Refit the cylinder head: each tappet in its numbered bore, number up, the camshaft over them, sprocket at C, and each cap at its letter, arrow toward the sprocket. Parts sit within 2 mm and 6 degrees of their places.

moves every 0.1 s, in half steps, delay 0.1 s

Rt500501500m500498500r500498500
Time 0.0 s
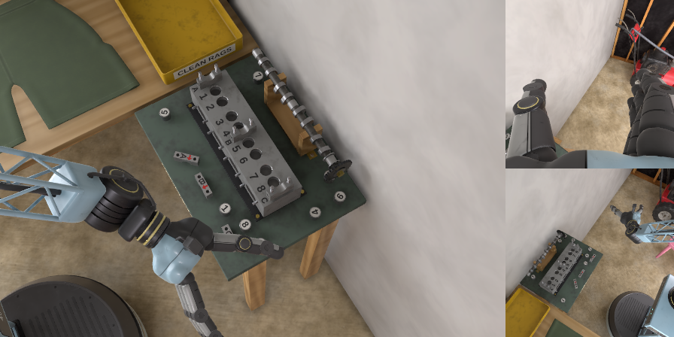C566 R495744306578540451446503416152t500408676i530590678m500590678r470590678e366630320

Rt500493496
Rt500508503m500483505r500483505
Rt500520507m500483505r500483505
Rm500483505r500483505
Rt500518506m500483504r500483504
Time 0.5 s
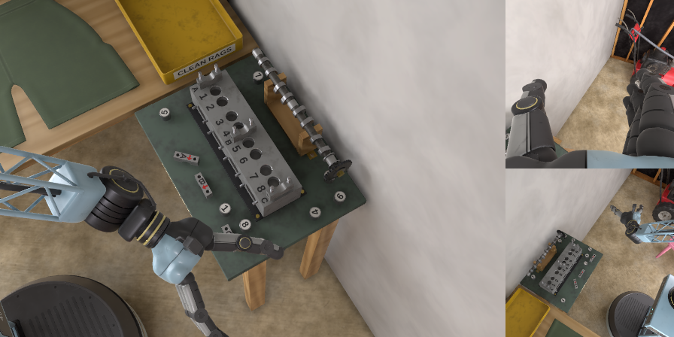C566 R495744306578540451446503416143t500412678i530590678m500578682r470578682e366630320

Rt500512503m500483503r500483503
Rt500508502m500483502r500483502
Rt500507501m500488501r500482501
Rt500506500m500491500r500483500
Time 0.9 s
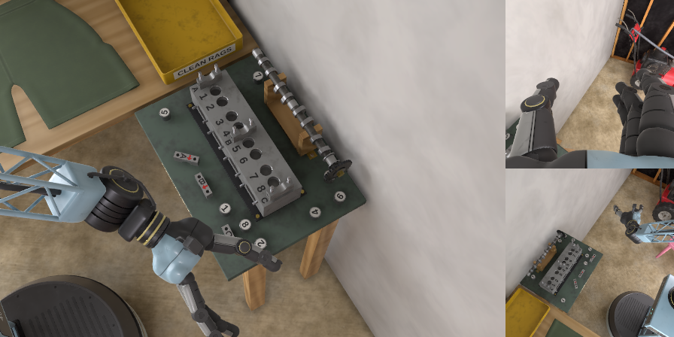C566 R495744306578540451446503416102t500431684i530590678m500556686r470556686e366630320

Rt500505500m500494499r500483500
Rt500506500m500495499r500483499
Rt500507500m500495499r500483498
Rt500508499m500495498r500483497
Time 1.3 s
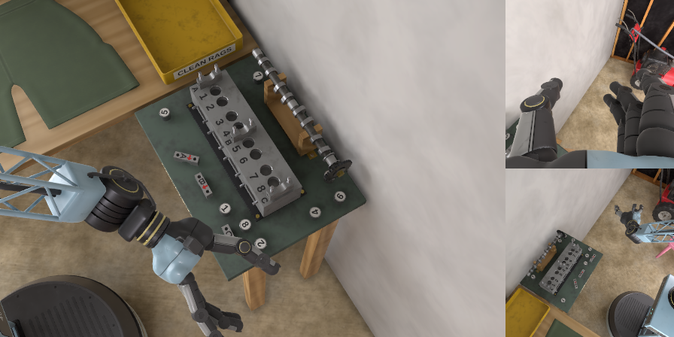C566 R495744306578540451446503416088t500437684i530590678m500548685r470536686e366630320

Rt500509499m500495499r500483497 B505500503
Rt500509499m500495499r500484496 B518500509
Rt500510498m500495498r500484495 B532500517
Rt500510498r500484494 B537501520
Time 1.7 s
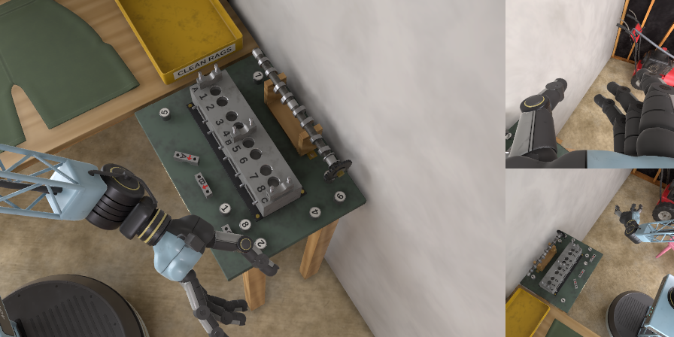C566 R498744311579540453447504415072t500447683i530590678m500542684r470516682e372630324

Rt500510497m500496498r500484494 B530501517
Rt500510497m500495498r500485493 B515500508
Rt500510496m500495498r500485492
Rt500510496m500495498r500486492
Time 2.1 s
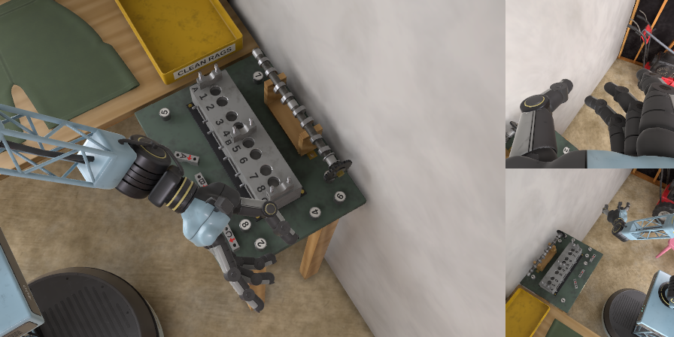C566 R507744324580540456450503413056t500457680i530590678m500537681r470499675e378630330

Rm500495498r500489493
Rt500504498m500497498r500493494
Rr500496495
Rr500497496
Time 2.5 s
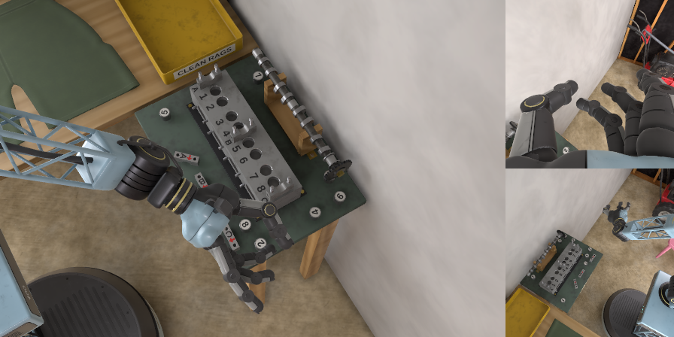C566 R507744323580540456450503413042t500466676i530590678m500531679r470485666e378630329

Rr500497496
Rr500497496
Rr500498496
Rr500498496
R500496500r500498496
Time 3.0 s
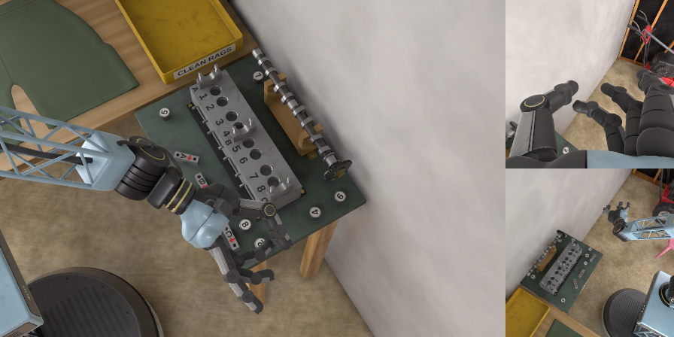C566 R507744323580540456450503413040t500467676i530590678m500531678r470480659e378630329

R500484500r500498496e500484500
R500466500r500498496e500466500
R500450500r500498495e497454497
R500448500r500498495e493454496
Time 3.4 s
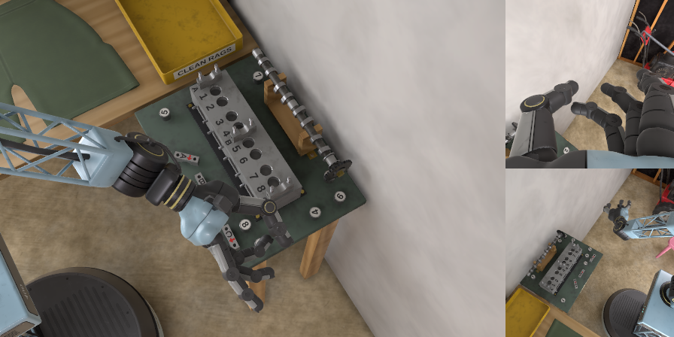C566 R507738323580540456450503413040t500467676i530590678m500531678r470478654e377624329

R500452500r500499495e497456497
R500456500r500499495e500458500
R501458498r500499495e500458500
R500464500r500499495e503460503
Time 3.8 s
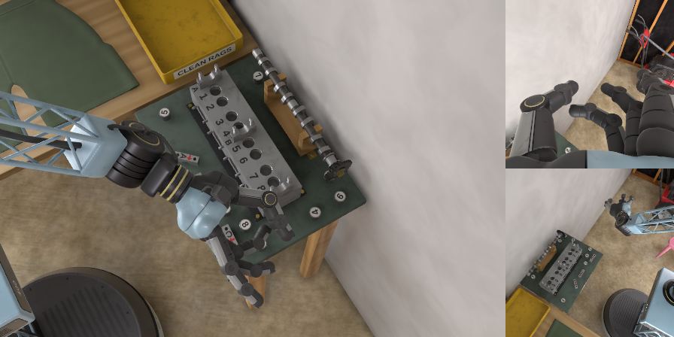C566 R507729323580540456450503413040t500467676i530590678m500531678r470476648e377617328

R500478500r500499495e510468507
Rr500499495
Rr500499495
R498500499r500499495
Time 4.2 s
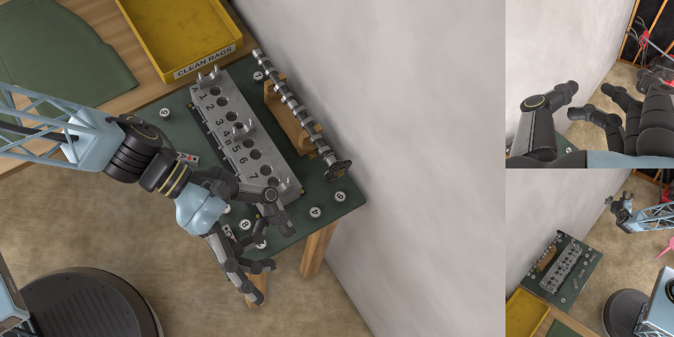C566 R507725323580540456450503413040t500467676i530590678m500531678r470474641e378611329

Rr500499495
Rr500499495
R501504502506502500500r500500495
R499508504514506496500r500500495
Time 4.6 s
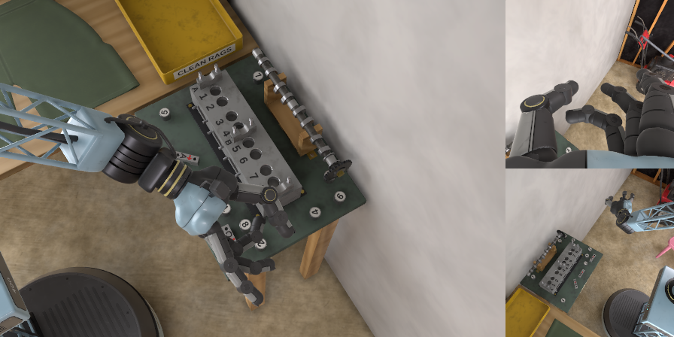C566 R507725323580540456450504413040t500467676i530590678m500531678r470473635e378611329

R498514508523510492500r500500495
R497518510529512492500r500500495
R497522510534512491500r500500495
R495522509536512492500r500500495
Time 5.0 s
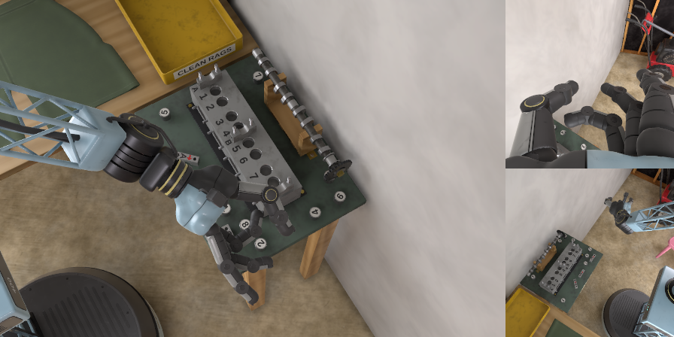C566 R506729325579545458444525421040t500467676i530590678m500531678r470473628e379611330

R495522509536514492500r500500495
R497520510535514494500r500501495
R497522510533514493500r500501495
R497520511533516493500r500501495
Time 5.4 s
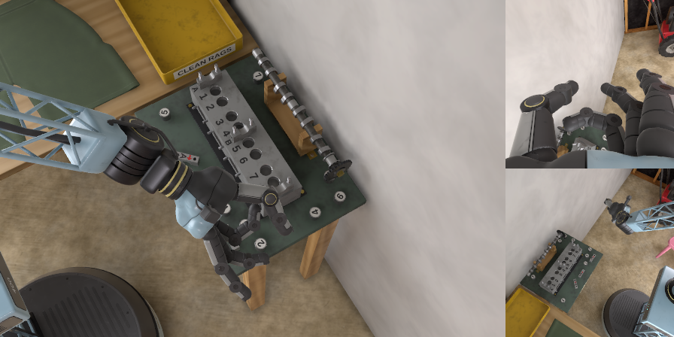C566 R506733327578550462439544434040t500467676i530590678m500531678r470474623e379611330

R497522511533516493500
R497520511535516496500
R497522510535516496500
R497520510533518495500
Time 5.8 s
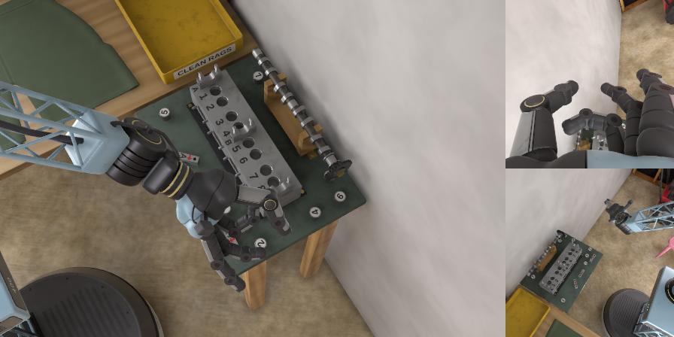C566 R505739330575556466434563458040t500467676i530590678m500531678r470475619e381612330

R497522510533518495500
R497522511533518495500
R495520509532520497500
R497520510532520497500
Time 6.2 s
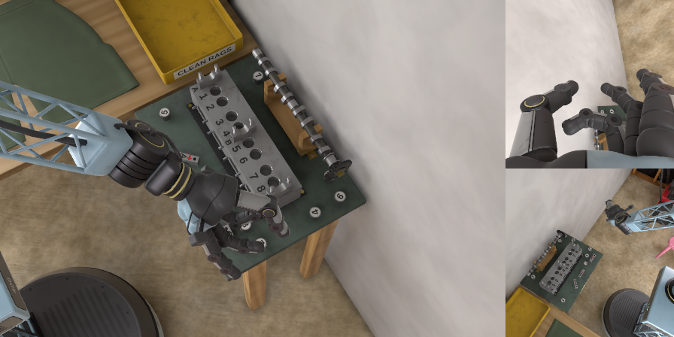C566 R504743332573561469433572484040t500467676i530590678m500531678r470475619e382612330

R498522512532520497500
R497522511532520497500
R497520510530520498500
R495520509530522498500
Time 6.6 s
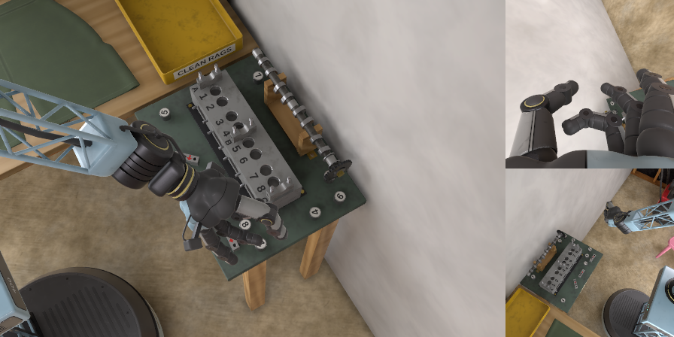C566 R503747334570566473434574508040t500467676i530590678m500531678r470475619e384613331

R497522510532522499500
R497522510532522499500
R497522510530524498500
R497522510529524500500
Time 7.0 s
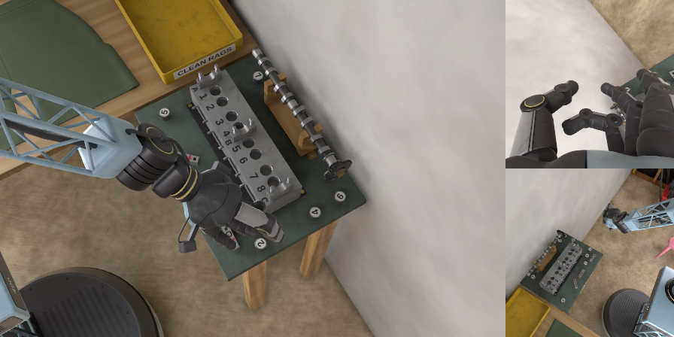C566 R503753336567571477439570538040t500467676i530590678m500531678r470475619e386614332

R497522510529524500500
R497520510529524500500
R497520510529524500500
R497520511529526502500
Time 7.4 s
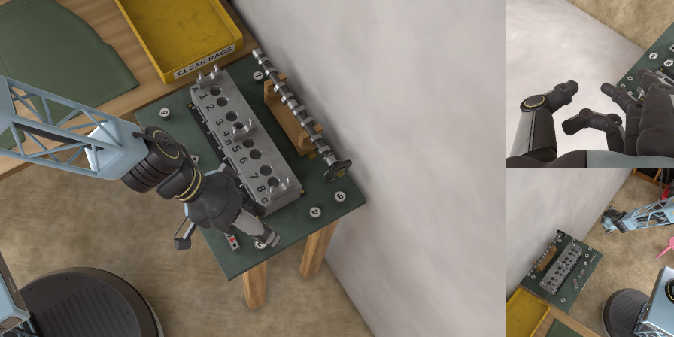C566 R502757339563575481448559562040t500467676i530590678m500531678r470475619e389614332

R497520511527526502500
R497522510527526502500
R497522510527526502500
R497522510526528504500
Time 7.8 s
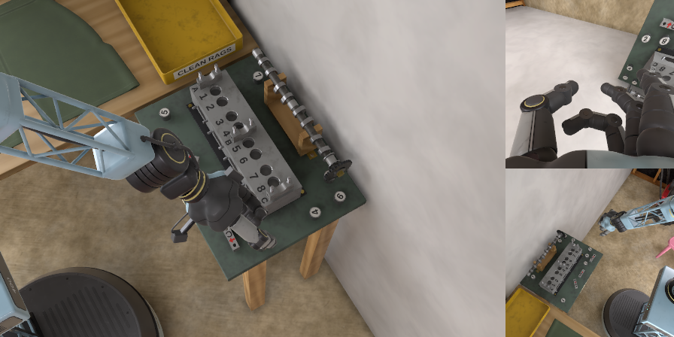C566 R501762341558580484462544581040t500467676i530590678m500531678r470475619e392615333

R497520510524528503500
R497520510524528505500
R497522510524528505500
R497522510523530507500
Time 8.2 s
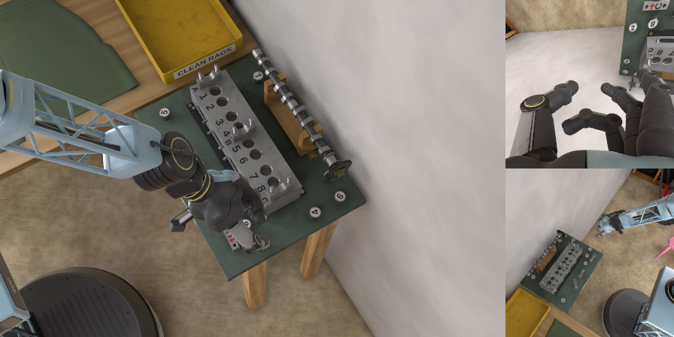C566 R501766343553584487480528594040t500467676i530590678m500531678r470475619e395617334

R497522511523530507500
R499520510521530506500
R497520510521530506500
R497522510521532508500
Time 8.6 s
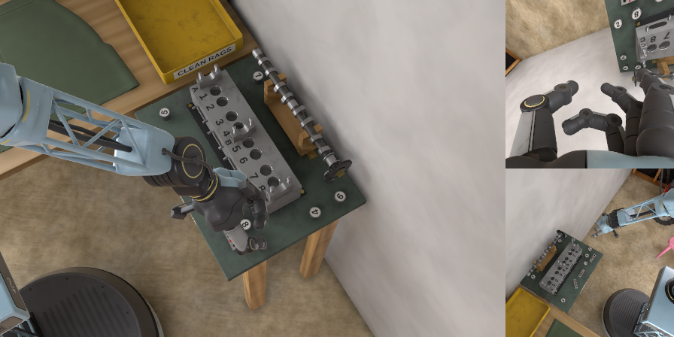C566 R500770345547588489498514599040t500467676i530590678m500531678r470475619e398618333

R497522510521532508500
R497520510521532508500
R497520510519530506500
R497522510519530506500
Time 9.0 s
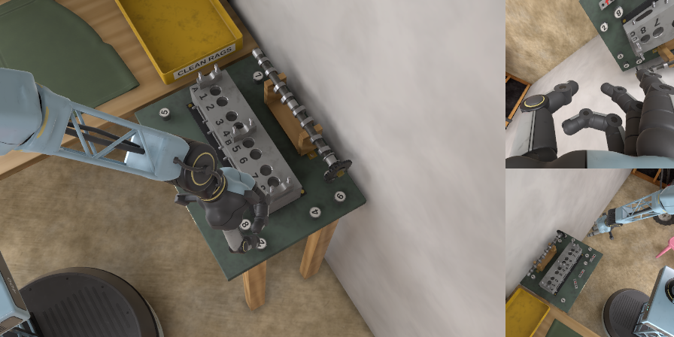C566 R499775348539592492524498597040t500467676i530590678m500531678r470475619e404620331

R497522511519532508500
R497520510519534508500
R497520510519532506500
R497522510520532504500
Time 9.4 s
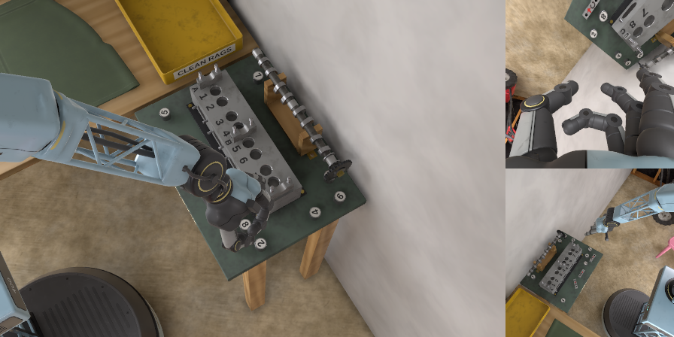C566 R499779350534594495544489589040t500467676i530590678m500531678r470475619e408622330

R497522510520532504500
R497522510519532506500
R497522510517532505500
R497520510518534503500
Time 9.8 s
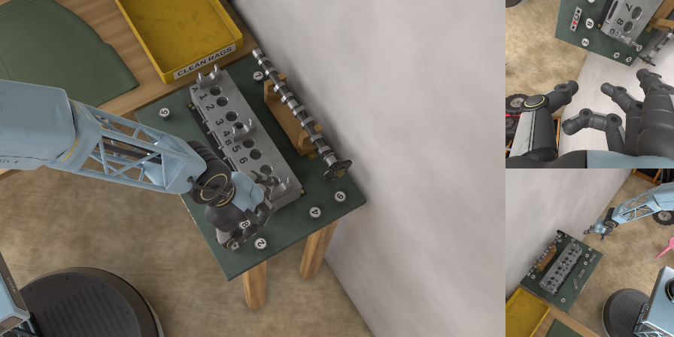C566 R498784352530595501567479571040t500467676i530590678m500531678r470475619e413624328

R497520511518534503500
R495522509518534503500
R497522510518534503500
R497520511516534501500
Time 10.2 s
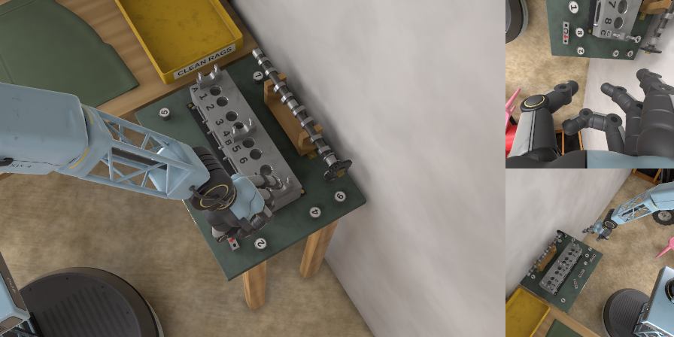C566 R497788354529596505581473552040t500467676i530590678m500531678r470475619e416626328

R495520511516534501500
R495522511516534501500
R496518505513526500500
hold
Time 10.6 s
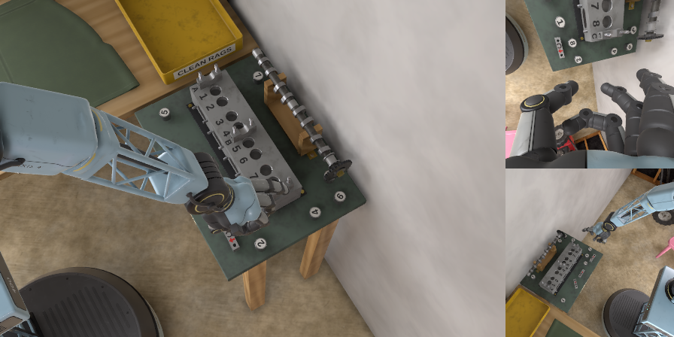C566 R496793356530595509591469527040t500467676i530590678m500531678r470475619e419628330

hold
hold
R502500501500502500500
R499508504506514502500
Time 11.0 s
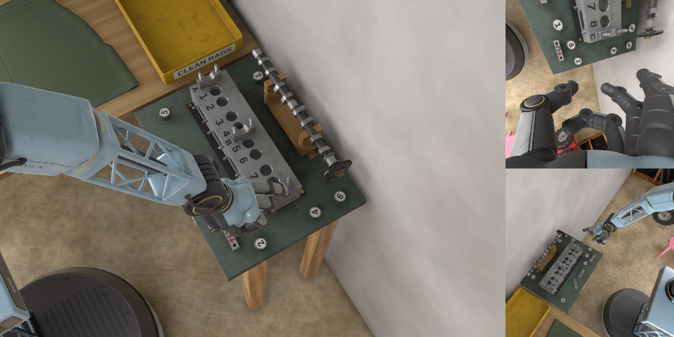C566 R496793357530595509592468524040t500467676i530590678m500531678r470475619e419628330

R495516509510526501500
R495522509515534500500
R497522511515536498500
R495522511513536498500
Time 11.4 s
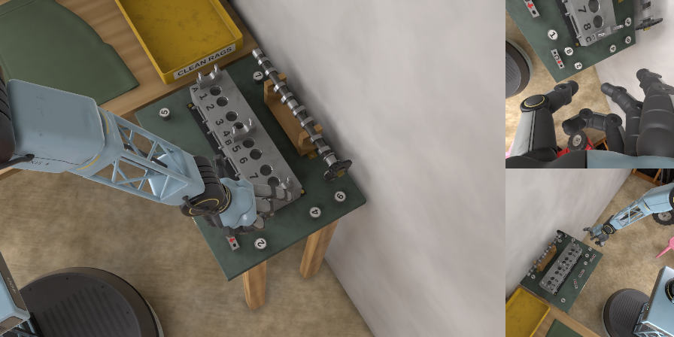C566 R496797359532594511595467500040t500467676i530590678m500531678r470475619e421630333

R495522511513536498500
R496522513513536498500
R497522510513536498500
R495522511513534498500
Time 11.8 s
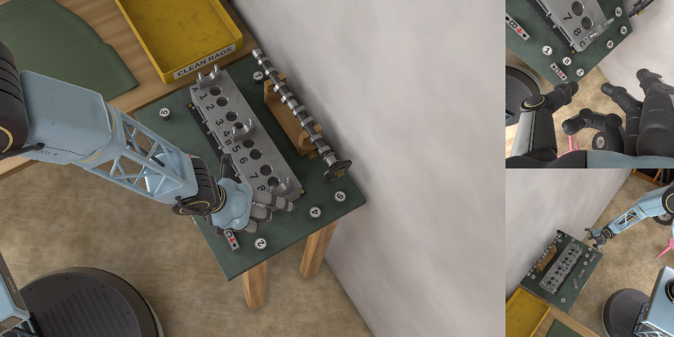C566 R495802361537592511590467472040t500467676i530590678m500531678r470475619e423633338

R495522511513534498500
R495522511513536500500
R497522511515536500500
R497520511515534498500
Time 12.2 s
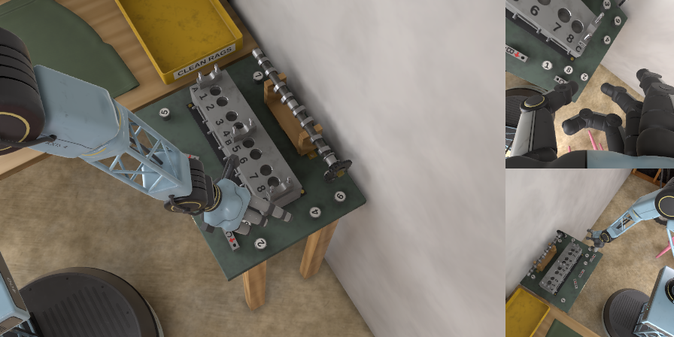C566 R494807363540591510579471446040t500467676i530590678m500531678r470475619e426636342

R495520509515534498500
R495522511517534499500
R497522511517534499500
R497522510517534499500e525518495
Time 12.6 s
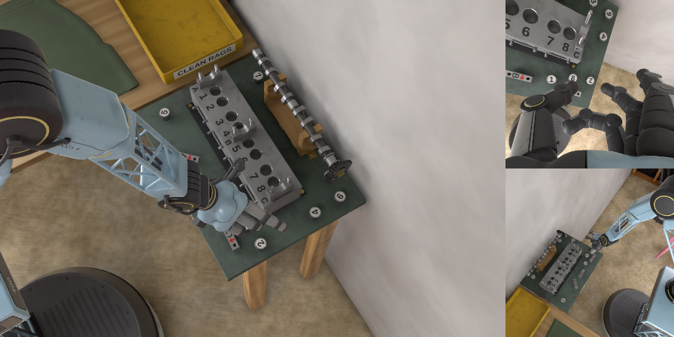C566 R494811365543590510563478425040t500467676i530590678m500531678r470475619e430639342

R495522511519532499500e525518493
R495522511519532499500e527520485
R497522511518532501500e529522479
R497522510518532501500
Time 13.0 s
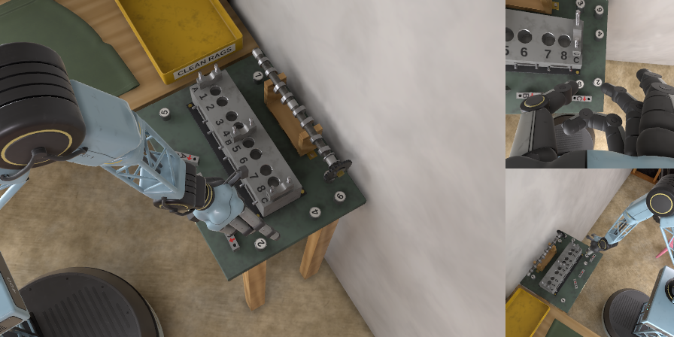C566 R493815367546588511545487412040t500467676i530590678m500531678r470475619e434642340

R497524511519532499500
R495530509519532499500
R495534509516528501500
R498538506513520500500
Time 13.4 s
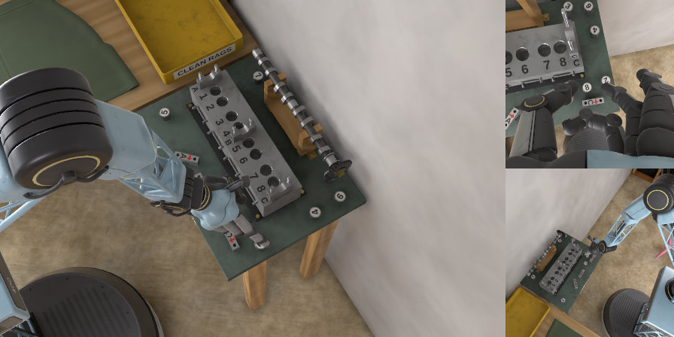C566 R492821370548587511523500403040t500467676i530590678m500531678r470475619e441648336

R499538504506510500500
R499526502
R499510502502500501500
hold
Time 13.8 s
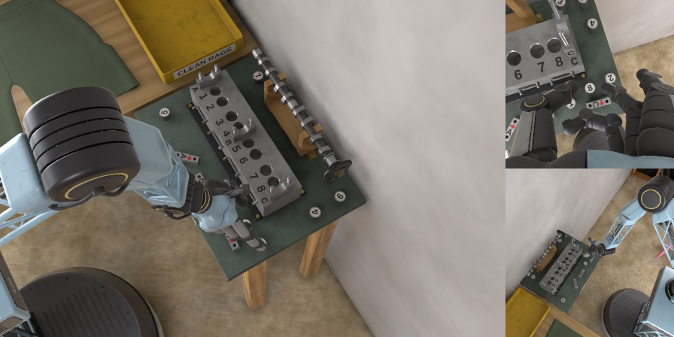C566 R492827370549587512516504401040t500467676i530590678m500531678r470475619e448655334

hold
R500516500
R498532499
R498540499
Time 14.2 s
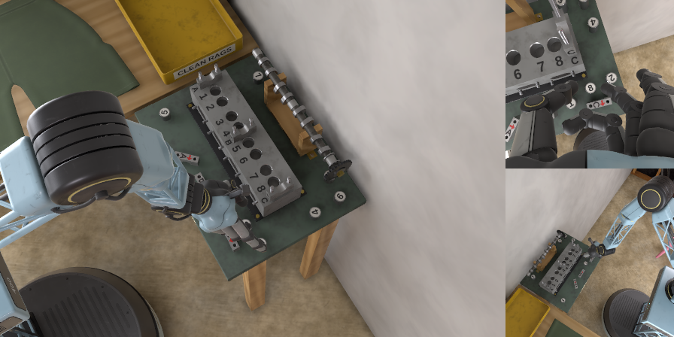C566 R492829370548587512516505401040t500467676i530590678m500531678r470475619e449656334

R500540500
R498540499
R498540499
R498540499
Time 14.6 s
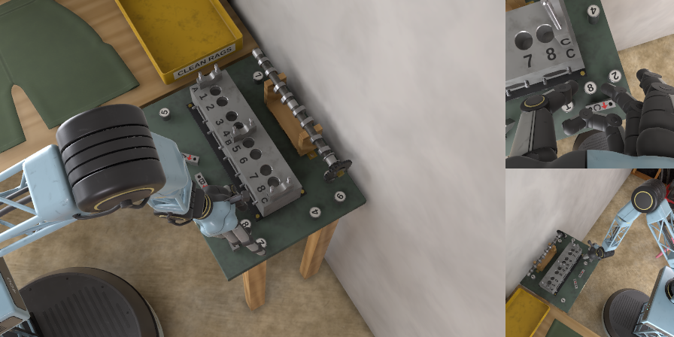C566 R492838370549587512516504401040t500467676i530590678m500531678r470475619e455664334

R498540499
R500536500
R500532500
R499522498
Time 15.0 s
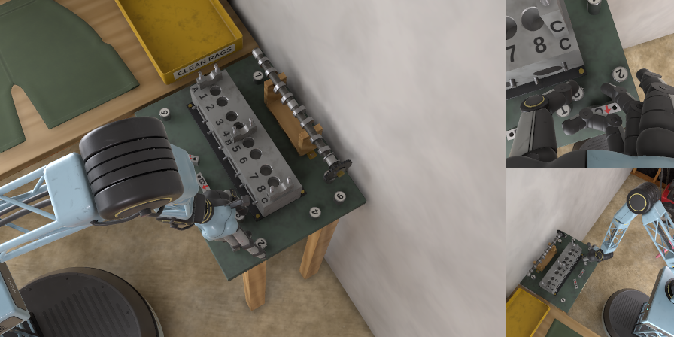C566 R491845371549586513516505401039t500469675i530590678m500531678r470475619e460673333

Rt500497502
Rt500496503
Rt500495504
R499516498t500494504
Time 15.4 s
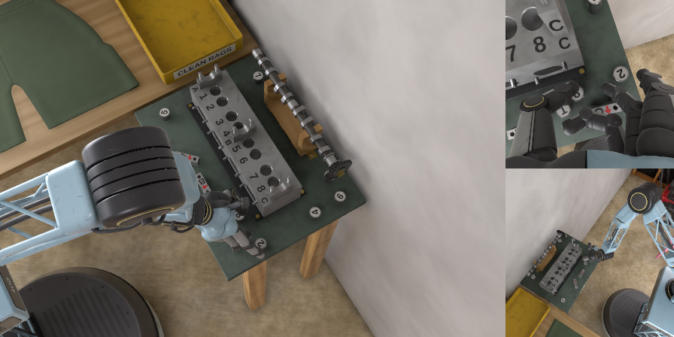C566 R491845370549586514516507402039t500468675i530590678m500531678r470475619e461673331

R500500500496500501500t500494504
R499482504496500499500
R492470514498500493500t500496502
R482464526500500487500t500501499
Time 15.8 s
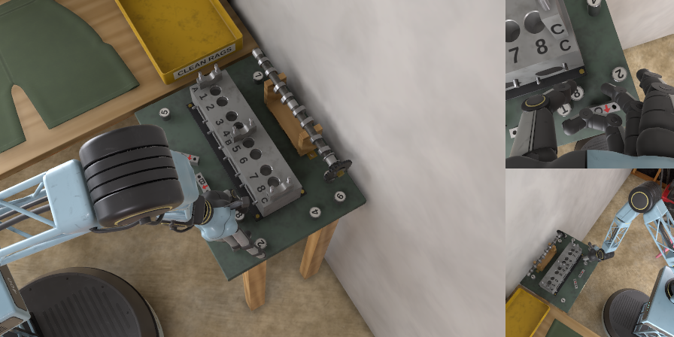C566 R491842371550585514516507402045t500463679i530590678m500531678r470475619e459670332

R479476529500500487500t500504498
R480492525498502487500t500504497
R487500515
hold
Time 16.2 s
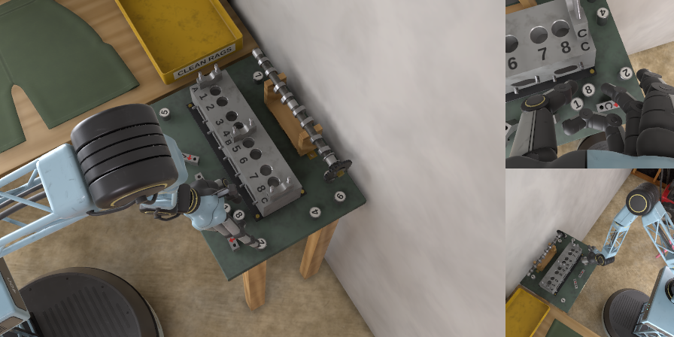C566 R487839376557581513516504401041t500467676i530590678m500531678r470475619e457670339

hold
hold
Ri500501498
Ri500496500
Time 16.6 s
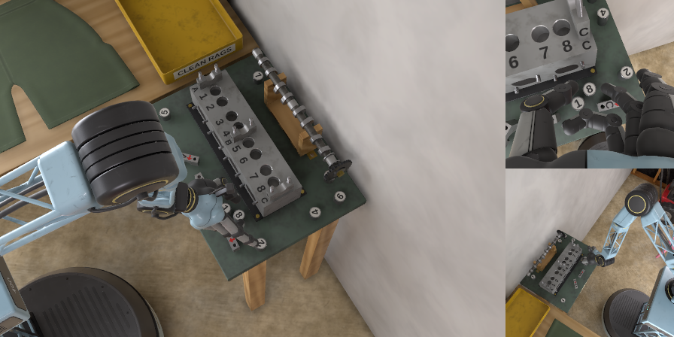C566 R487838376557581513516504401040t500467676i530590678m500531678r470475619e457670339

Ri500495501
Ri500492502
Ri500492502
hold
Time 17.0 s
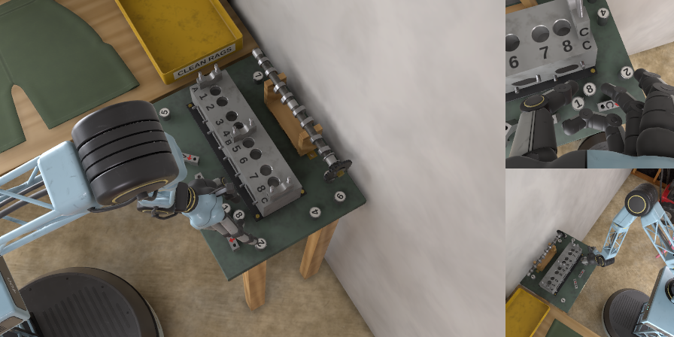C566 R487838376557581513516504401040t500467676i530584679m500531678r470475619e457670339

Ri500494500
Ri500495500
Ri500495500
Ri500494500
Ri500494500
Ri500494500
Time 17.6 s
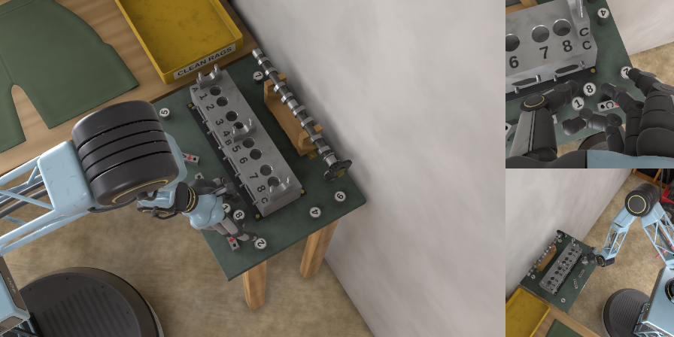C566 R487838376557581513516504401040t500467676i530573680m500531678r470475619e457670339

R500504500i500494500
R499520502i500495499
R499536502i500495499
R500544500i500495499e520544510
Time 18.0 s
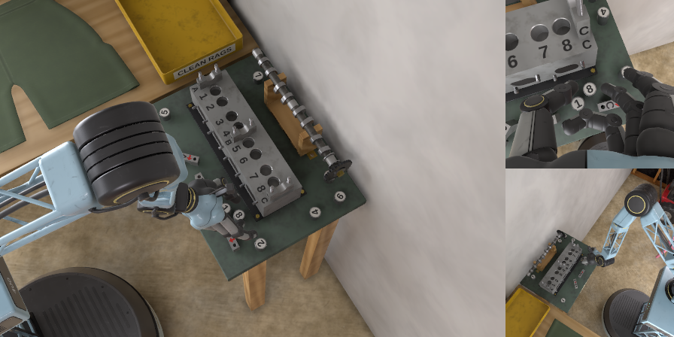C566 R487840376557581513516504401040t500467676i530567679m500531678r470475619e458672339

R500538500i500495499e518540510
R500524500e511524505
hold
hold
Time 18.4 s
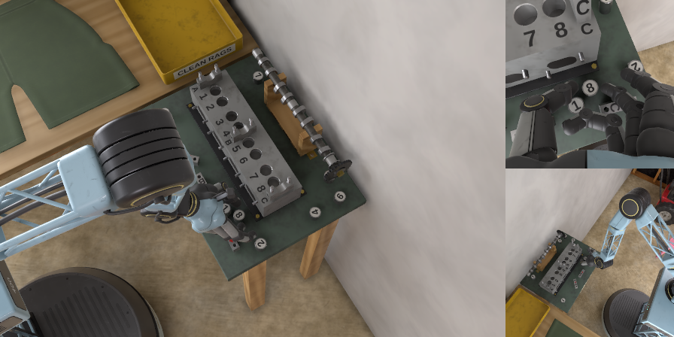C566 R487848377557581513516504401040t500467676i530561678m500531678r470475619e462680341

hold
Rt500510500m500490500
hold
hold
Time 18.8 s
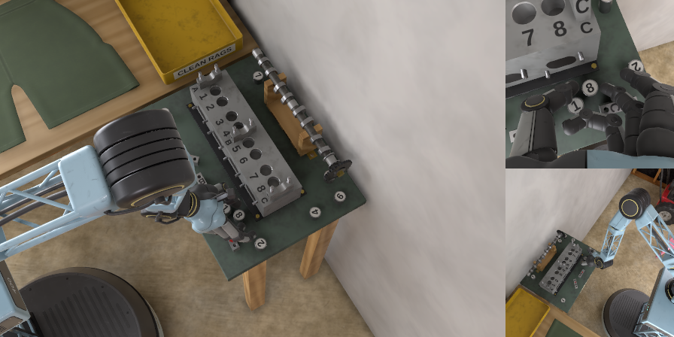C566 R487848377557581513516504401029t500473676i530560678m500525678r470475619e462680341

Rt500505500m500495500
Rt500507499m500492499
Rt500509499m500489498
Rt500511498m500486496
Rt500512497m500484495
Rt500513495
Rt500514494
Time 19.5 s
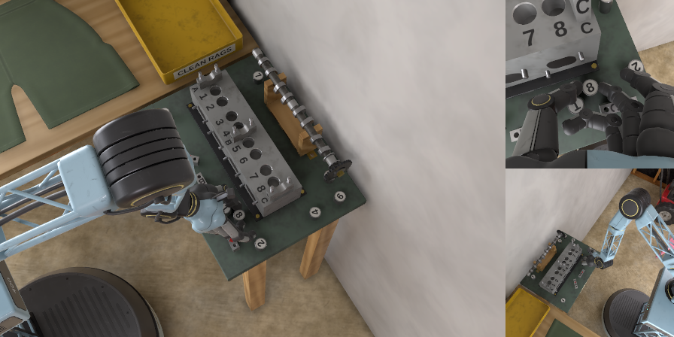C566 R487847377557581513516504401024t500476677i530560678m500524680r470475619e462680341

hold
hold
R500474500
R500442500
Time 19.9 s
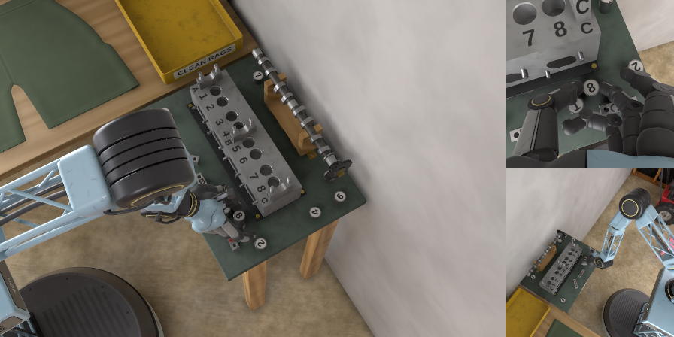C566 R487847377557581513516504401024t500478676i530560678m500525680r470475619e461678340

R503412503500504500500
R507402506500510500500
R516410515498522499500
R523428521498532499500
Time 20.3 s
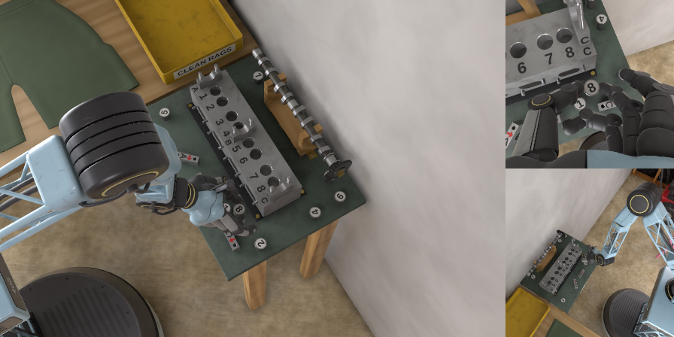C566 R488830377558581510511504401024t500478675i530560678m500525680r470475619e449660342

R527446527498536499500
R530458526496538501500
R530464526496538501500
R527466527498538499500
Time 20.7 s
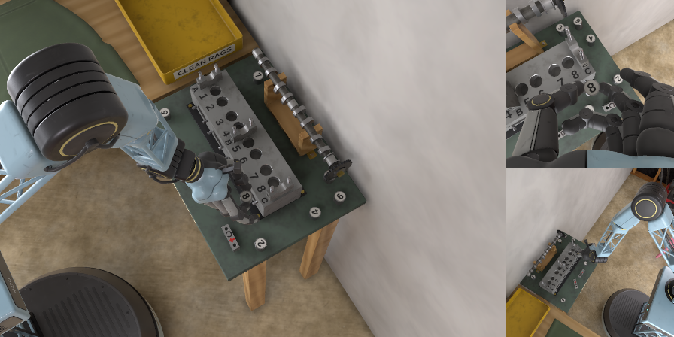C566 R493820381559581496489503401024t500478675i530560678m500526680r470475619e441653350

R528468525498538499500
R530468524496538499500
R530468526498538501500
R528468525498538501500
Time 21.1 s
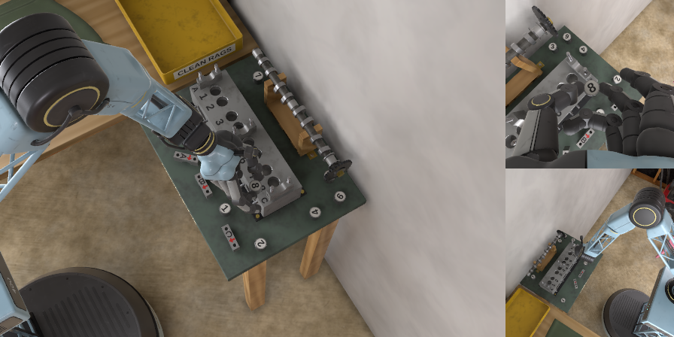C566 R500812386554581477459501409024t500478675i530560678m500526680r470475619e435652360

R529468521498536501500
R529470521498536501500
R530476524498538501500
R529486523498536499500
